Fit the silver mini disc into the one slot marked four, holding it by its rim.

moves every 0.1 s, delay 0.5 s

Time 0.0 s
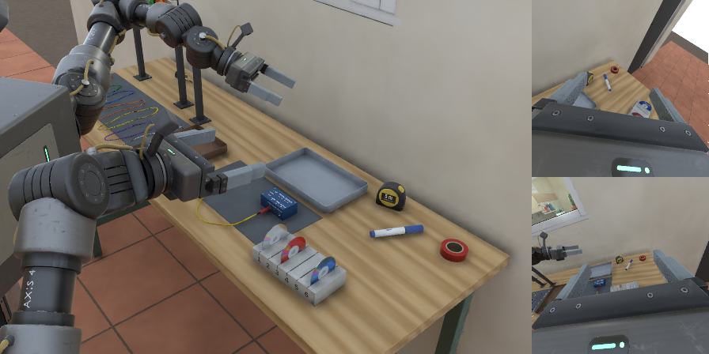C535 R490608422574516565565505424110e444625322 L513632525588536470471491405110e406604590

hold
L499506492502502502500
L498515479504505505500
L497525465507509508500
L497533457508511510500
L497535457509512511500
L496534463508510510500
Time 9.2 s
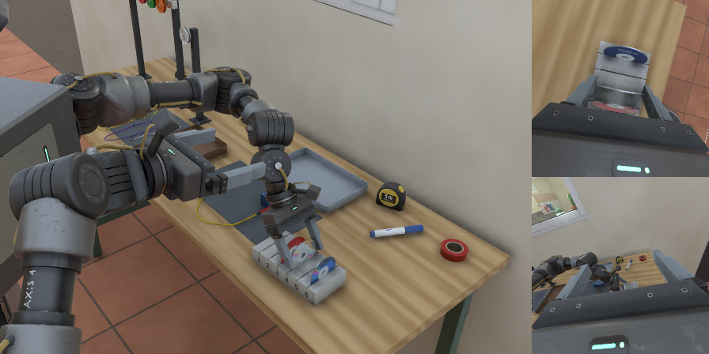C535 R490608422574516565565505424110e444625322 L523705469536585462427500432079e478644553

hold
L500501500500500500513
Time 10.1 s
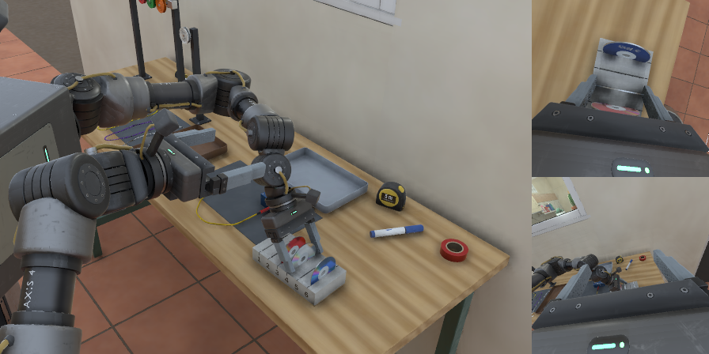C535 R490608422574516565565505424110e444625322 L523708469536585462427500432089e478645553

L499475501
L497464503
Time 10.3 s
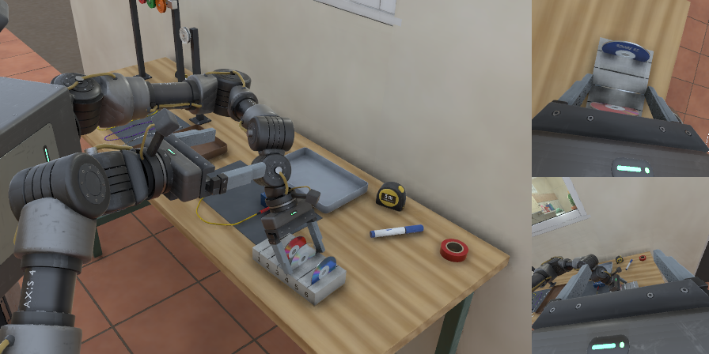C535 R490608422574516565565505424110e444625322 L523708469536585462427500432092e478645553

L493455506
L490450510e498468509
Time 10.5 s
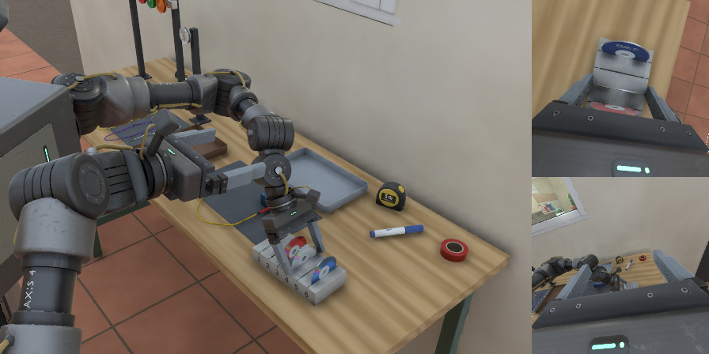C535 R490608422574516565565505424110e444625322 L523708469536585462427500432099e478645553

L487453513e494464513
L485461516e490468516
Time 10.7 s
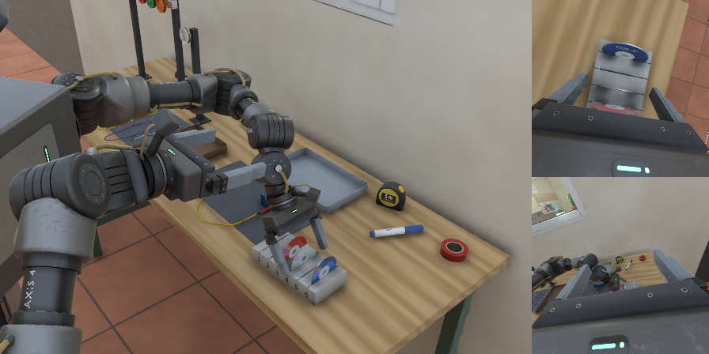C535 R491608422574516565565505424110e444625322 L523705469536585462427500432110e478643553

Re501500500 L487474513e490477513
L493488508
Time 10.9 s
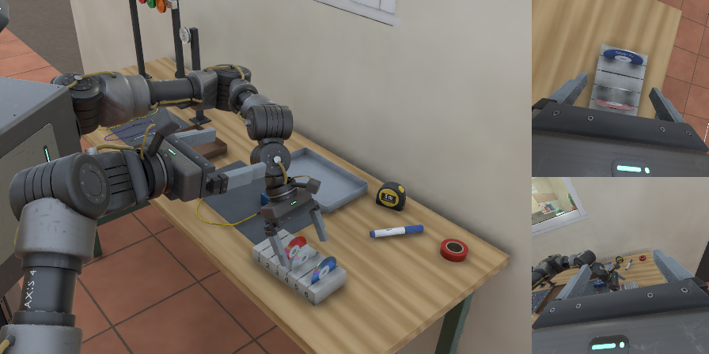C535 R491608422574516565565505424110e444625322 L522694470536585461427500432110e479638554

hold
hold
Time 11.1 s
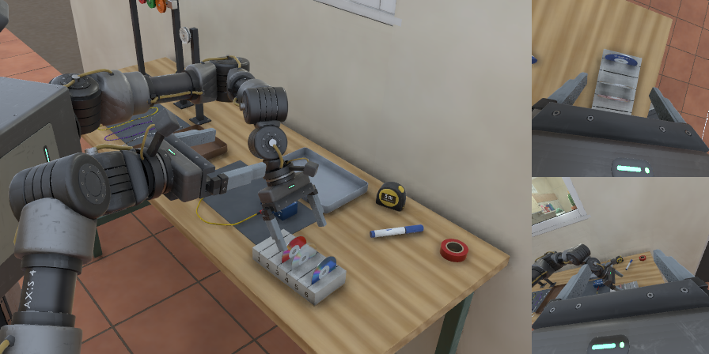C535 R491608422574516565565505424110e444625322 L520687472536585461427500432110e477631557

hold
hold
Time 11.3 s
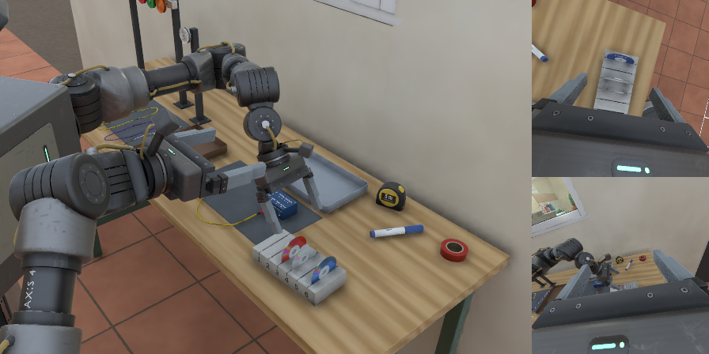C535 R490608422574516565565505424110e444625322 L517679475536585461427500432110e475626559

hold
hold
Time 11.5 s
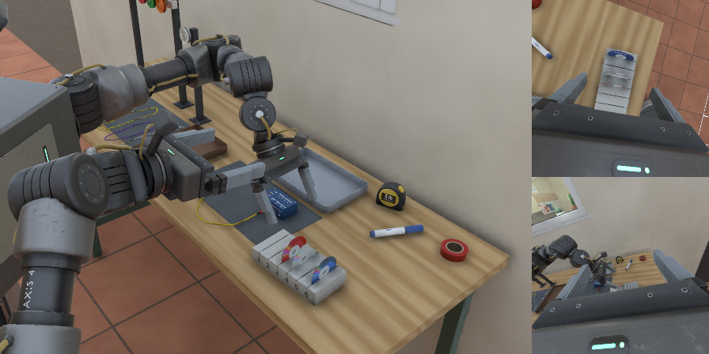C535 R490608422574516565565505424110e444625322 L516678476536585462427500432110e475625560

hold
hold
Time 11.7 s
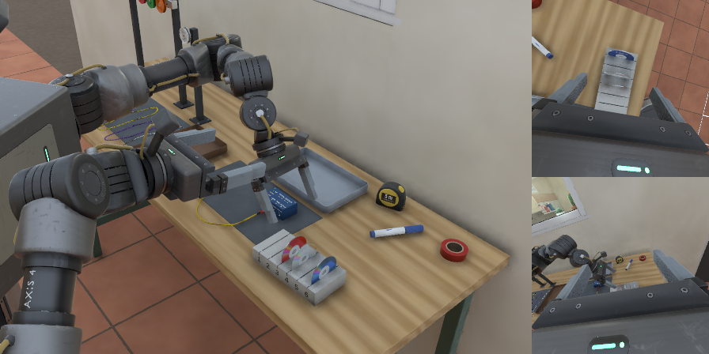C535 R491608422574516565565505424110e444625322 L516678476536585462427500432110e475625560

hold
hold
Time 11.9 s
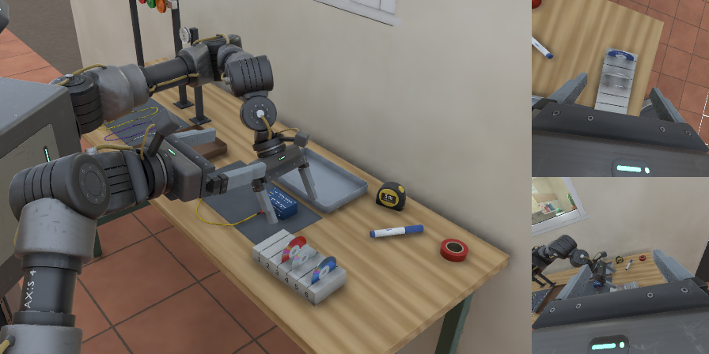C535 R490608422574516565565505424110e444625322 L516678476536585462427500432110e475625560

hold
hold
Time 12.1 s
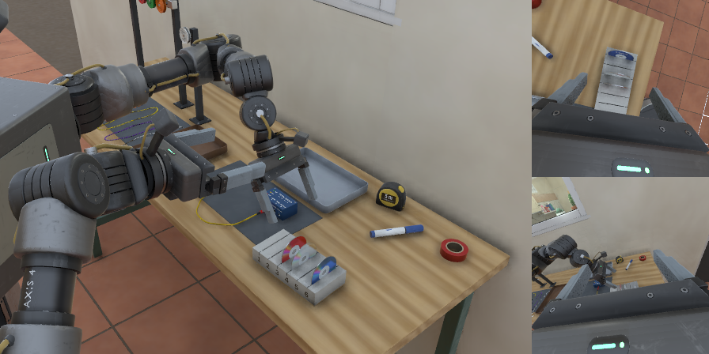C535 R490608422574516565565505424110e444625322 L516678476536585462427500432110e475625560

hold
hold
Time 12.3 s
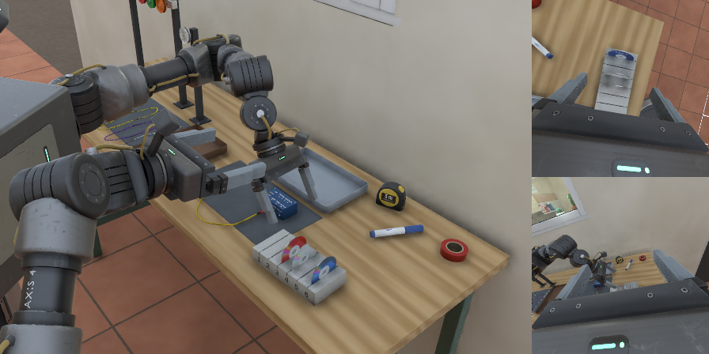C535 R490608422574516565565505424110e444625322 L516678476536585462427500432110e475625560

hold
hold
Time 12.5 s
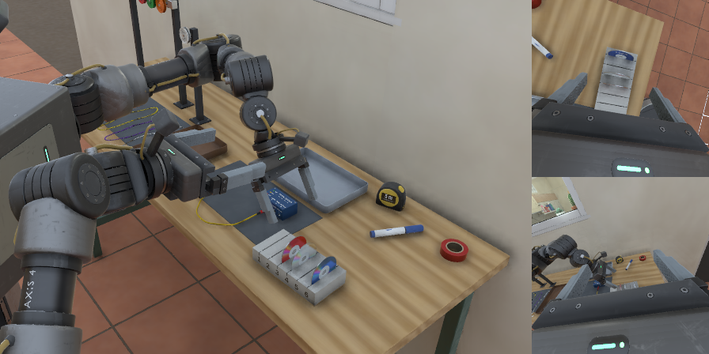C535 R490608422574516565565505424110e444625322 L516678476536585462427500432110e475625560

hold
hold
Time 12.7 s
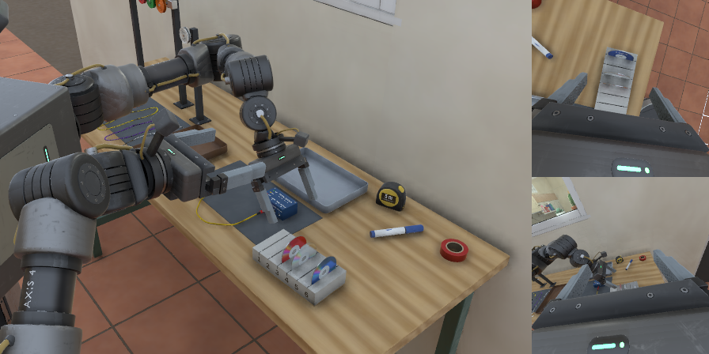C535 R490608422574516565565505424110e444625322 L516678476536585462427500432110e475625560

done
